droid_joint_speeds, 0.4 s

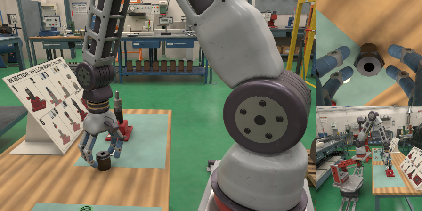R joints 11 30 127 1 22 -77, 717 -78 41, 1 1 -100, 42 91 1, 55, tips 18 -35 146, 18 36 146, -18 35 147, -18 -34 147. Torso joints 380. Base. Camera 314 439 432, 37 -86 -34, -92 -39 -1

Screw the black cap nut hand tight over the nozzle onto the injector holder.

[0.00, 0.00, 0.00, 0.00, 0.00, -0.01, 0.65, 0.000, 0.014, 0.000, 0.000, -0.016, 0.000, 0.000, -0.015, 0.000, 0.000, 0.018, 0.000, 0.000, 0.000, 0.000, 0.000]
